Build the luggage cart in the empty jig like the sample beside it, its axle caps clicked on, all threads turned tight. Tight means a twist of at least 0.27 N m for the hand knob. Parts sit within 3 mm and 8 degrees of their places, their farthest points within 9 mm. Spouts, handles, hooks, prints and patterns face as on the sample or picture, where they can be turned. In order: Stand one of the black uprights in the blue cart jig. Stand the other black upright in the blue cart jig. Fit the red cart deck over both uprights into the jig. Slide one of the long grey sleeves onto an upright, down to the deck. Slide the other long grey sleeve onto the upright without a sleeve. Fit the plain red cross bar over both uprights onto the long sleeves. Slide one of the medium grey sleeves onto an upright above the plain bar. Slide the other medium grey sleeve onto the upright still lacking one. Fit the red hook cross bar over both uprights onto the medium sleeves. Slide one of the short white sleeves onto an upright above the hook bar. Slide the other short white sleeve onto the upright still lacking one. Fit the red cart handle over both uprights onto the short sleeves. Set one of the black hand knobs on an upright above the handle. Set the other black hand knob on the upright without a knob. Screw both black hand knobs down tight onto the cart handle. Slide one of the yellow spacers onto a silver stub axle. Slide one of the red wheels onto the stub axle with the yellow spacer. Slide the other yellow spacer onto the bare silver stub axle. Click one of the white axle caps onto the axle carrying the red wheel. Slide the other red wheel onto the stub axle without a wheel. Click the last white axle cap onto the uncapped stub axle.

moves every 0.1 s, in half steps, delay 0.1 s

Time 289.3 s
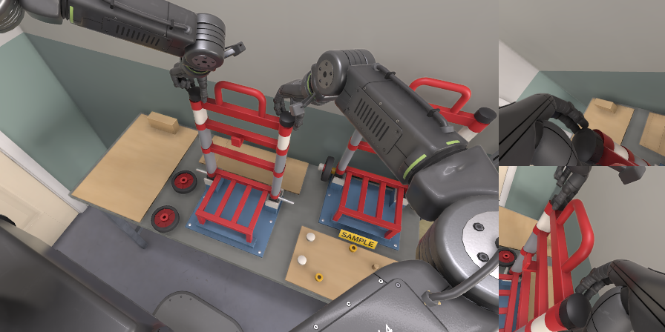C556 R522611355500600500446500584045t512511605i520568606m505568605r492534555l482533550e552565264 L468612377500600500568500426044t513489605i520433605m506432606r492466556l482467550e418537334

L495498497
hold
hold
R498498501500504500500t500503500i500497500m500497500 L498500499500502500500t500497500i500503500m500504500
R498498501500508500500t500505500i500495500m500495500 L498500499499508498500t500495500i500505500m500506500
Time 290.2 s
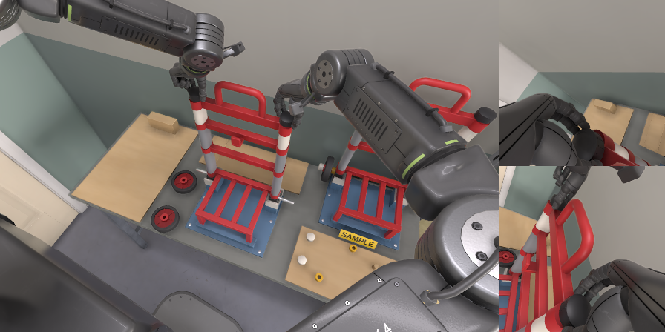C556 R522612355500600500454500589034t512516605i520562606m505562605r492534555l482533550e552564263 L468612377500600500561500421034t513484605i520438605m506438606r492466556l482467550e417535333

R498498499500618500500t500501500i500498500m500499500 L497500497499620498500i500501500m500502499e378524549
R498498499502628499500t501508499i499497499m500497499r500500499l500500499 L497500497499628498500t500492498i499503499m500504498r500500499l500500499e358560566
R498498501502630499500t502515496i499494498m500493497r500500497l500500498e439442543 L498500499499630498500t500484496i499506498m500507498r500500497l501500498e354580567
R500498500502632499500t503519495i499492498m499490496l501500498 L498498501501628498500t500481496i499509498m500509498
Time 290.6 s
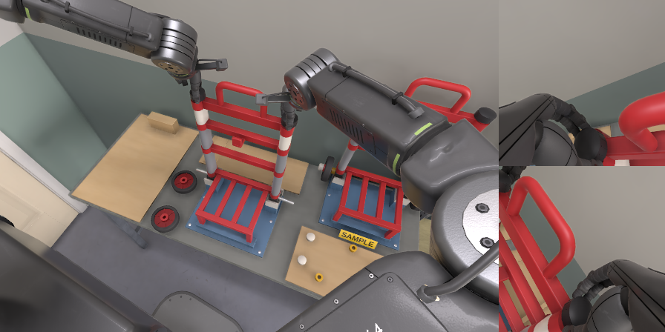C556 R522612355500600498519501598030t512517605i520558605m505561606r492534555l482533550e544549265 L468612376499600499497499400030t514483604i520440605m505441605r492466555l482467550e394541342

R500498500502632499500l501500498 L498498501501628498500l501500498
R501498496501632498500i499491498m499488497r500500498l501500498e413472579 L499498496499630498500i499510498r500500498l501500498
R500498494501632498500r500500498l500500498e400476582 L499498496499630498500t501483496r500500498
R498498494499630498500r500500498l500500498e391482582 L499498498499628498500m499509497r500500498l500500498
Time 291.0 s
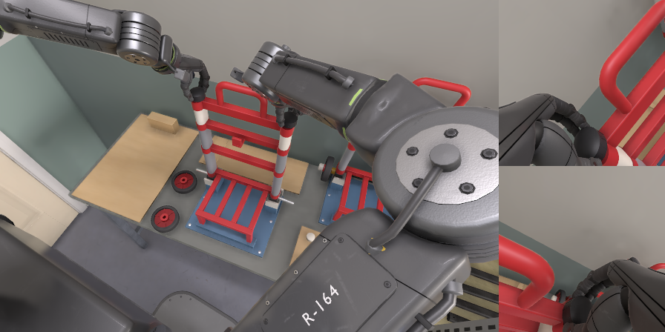C556 R522612356499600499574501568028t513519604i520557605m505561605r492534552l483533547e536545273 L468612377499600499439499421029t513482604i520440605m506441605r492466553l483467548e381549346

R498498494499622498500e380484577 L499498498501620496500
R499498496499608498500t501518495r500500498l500500498e373484567 L501498498499606496500r500500498l500500498
R499498496499574498500e399488547 L501498498499574496500
hold
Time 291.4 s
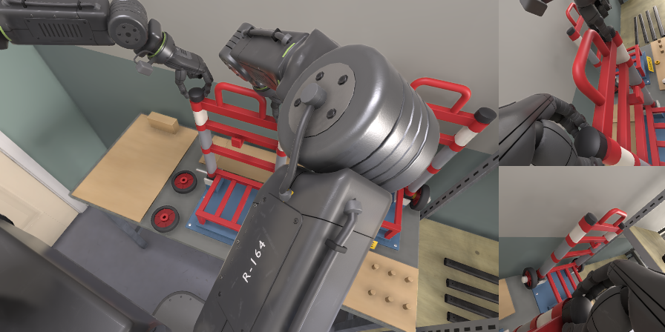C556 R522612355500600499600500499027t513519604i521557605m505560606r492534550l482533545e513541286 L468612377499600500402499483028t514482605i520440605m505442605r492466550l482467545e375562350

Rm500489496r499501498l500501499 Lt499483496m501507498r500499498l500499499
Lt498488497i499507498m501504498
Ll500499499
Lt499486497i499508498m500506498r499499499l500499499
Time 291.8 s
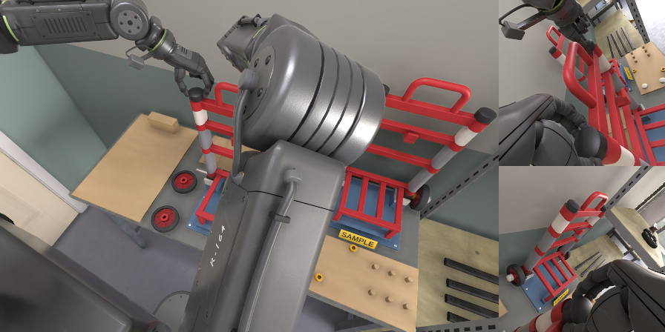C556 R522612355500600499599500488027t513519604i521557605m505561606r492534548l482534544e510540287 L468612377500600500400500494029t513482604i520440605m505442605r492465548l482467544e375563350

Rt501513497i499494498m500491497r500501500 Lt500489498i499506499m500505499
R498498494500498500500t500505499i500498499m500497499 L501498496500498500500t500496500i500502500m500502500r500500499
R498498494500494500500t500499500i500501500m500501500r500499500 L500498494500494500500t500501500i500499500m500499500r501501501l500501501
R500498494500492500500t500499500i500501500m500501500r500499500 L500498494500492500500t500501500i500499500m500499500
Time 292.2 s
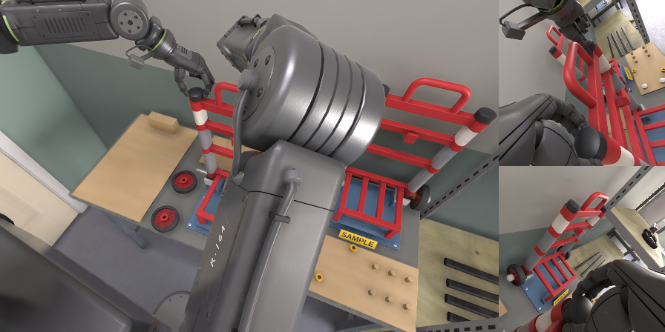C556 R522612355500600499599500490030t513518604i521558605m505562606r492535548l482534544e511540287 L468612377500600500400500493031t512483605i521439605m505441605r492465548l482466543e375563350

R501498496500488500500t500498500i500501500m500501500 L501498496500488500500t500502500i500498500m500498500
R501498496500474500500t500498500i500502500m500502500 L501498496500474500500t501502500i500497500m500497500
R499498496501454502500t500494500i499507500m500505500r500500501l500500501 L501498498501454502500t501505500i500494500m500493500r500500501l500500501
R501498496501422502500i499509500m500505500l500500502e571496456 L501498496501420502500m500492500r499500502l501501502
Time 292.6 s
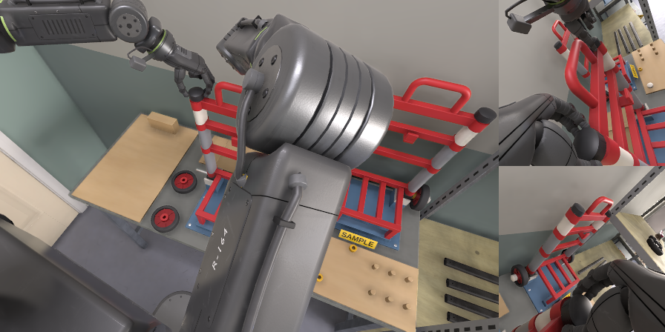C556 R522612355500600499600500502036t513515604i521562605m505565606r492534548l482534544e512539285 L468612377500600499402500480037t513486605i520436605m505437606r492466549l482467544e375561350

R501498496501392502500m500503499r500501504l500499502e614516439 L501498496501392502500t500503500m500495500r499499504l500501504
R501498496502372501500i499503500r500500504l501499505e636532427 L501498496502372499500r499500503e541436481
R501498498502362501500i499500500e638550420 L503496497502362499500r500500503
R501498498502360501500i500499500 L502496499504358499500l500500502
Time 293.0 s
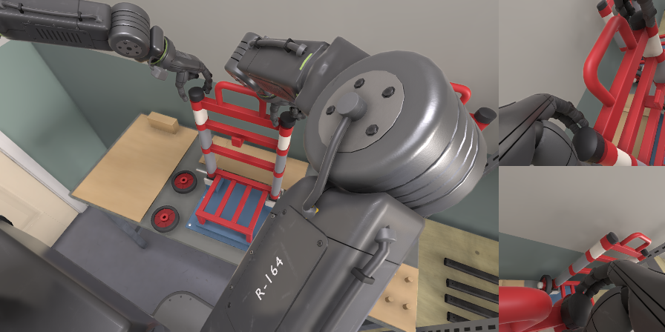C556 R522612355500600499585501553044t513511604i520569605m505568605r492534552l482533547e525540278 L467612376499600499426498433044t513489605i520433605m505432606r491466552l482468548e377553347

R500498500502358501500r500500502 L500496500504358499500r500500502e607450484
R499498498502358501500l500500501 L498498501504358499500l501500501e624450476
R499496498502360501500r500500502 L498498499502358501500e644440456
R501498498502364501500 L497498497502362501500r500501501e651446444
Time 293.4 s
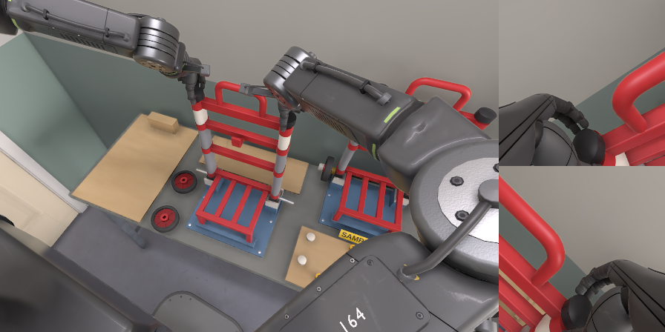C556 R521612355500600498513502599044t513511604i520568605m505568605r492534554l482533550e546551264 L468612377501600499504499400044t513489605i520433605m505432606r492466555l482468550e397542343

R502498499504372501500r500500501 L499496496502370501500e641464446
R502498499505396503500 L499494496502396501500e616482453
R500498500503424503500 L499496496500424500500e587492463
R496498499502456501500 L497498497500456500500
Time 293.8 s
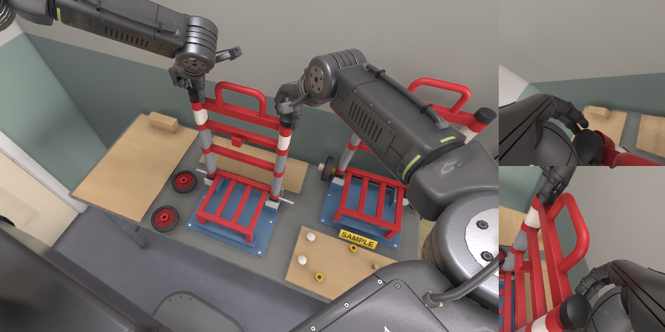C556 R522612355501600499457501590044t513511604i520568605m505568605r492534555l482533550e551561263 L468612377500600500558500419044t513489605i520433605m505432606r492467555l482468550e412537336

hold
hold
R495498497500498500500
hold
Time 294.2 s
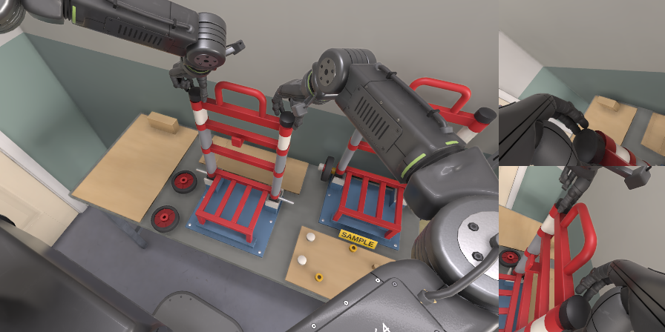C556 R522611355501600500445500584044t513511604i520568605m505568605r492534555l482533550e552565264 L468611377500600500569500427044t513489605i520433605m505432606r492467555l482468550e419537333

hold
hold
R498500499500502500500t500505500i500495500m500495500 L497500497500502500500t500495500i499505500m500505500
R498498499500508500500 L497498497500508500500
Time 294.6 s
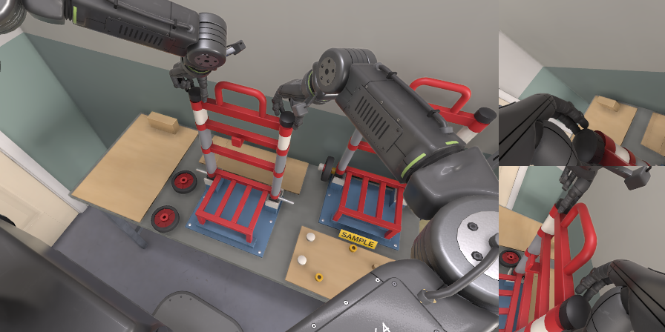C556 R522612355500600500445500584043t513512604i520567605m505567605r492534555l482533550e552566264 L468612377500600500569500427043t513488605i520433605m505433606r492467555l482468550e419537333

R498498499500524500500t500505500i500495500 L497498497500524500500t500495500i500505500m500505500
R498498499500544500500t500504500i500495500m500495500 L498498499500542500500t500495500i500505500m500506500
R498500499500574500500t500504500i500495500 L498500499500572500500i500505500m500506500e441494518
R498498499500600500500t500499500i500495500m500496500 L498498499500600500500t500496500i500505500m500506500
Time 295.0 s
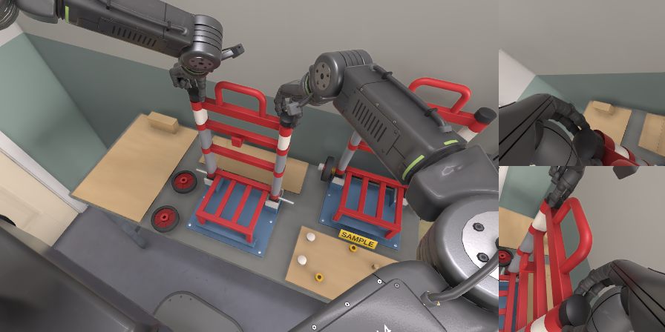C556 R522612355500600500463500593032t512516604i520561605m505561605r492534555l482533550e552562263 L468612377500600500553500415031t513483605i520440605m505439606r492467555l482468550e415535334

R495498497500618500500t501502500i500498500m500499500 L497500497500620500500t499496499i500501500m500502499e382522548
R496498499502626499500t502510499i499496499m500497499r500500499l500500499 L497500497500628500500t499489498i499503499m500504498r500499498l500499499e358560566
R498498499502630499500t502518496i499494498m500494498r500500497l500500498e441444544 L498500499499630498500t500482495i499506498m500507496r500500497l500500498e354580567
R501498502501632498500t501517496i499492498m500491497l501500498 L496498501499630498500t500482495i499508498m500509497
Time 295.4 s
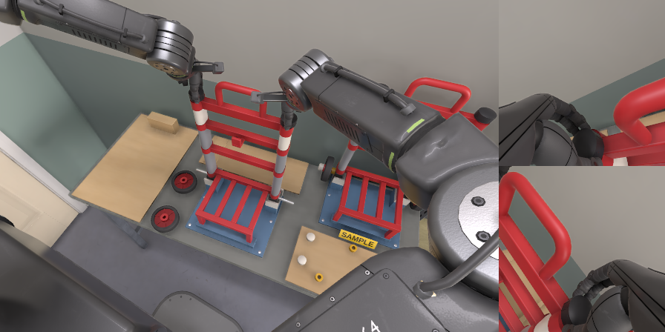C556 R522612355500600499528501596028t513519604i520559605m505561605r492534554l482533549e544549265 L468612376499600499488499401029t514481604i520440605m505440605r492466554l482467549e395541342

R502498499501632498500t501517496i499490498m500488497l501500498e427470569 L498498501499630498500t500482495i499509498m500510497r500500498l501500498
R501496498501632498500t501516496r500500498l501500498e411470577 L499498498501630498500r500500498l501499498
R501498496501632498500r500500498e401476580 L499498498501630498500t499483495r500500498
R501498496501630498500t501511497i498495498m499492497r500500498l500500498e397486579 L498498499501628498500m500510497r500500498l500500498
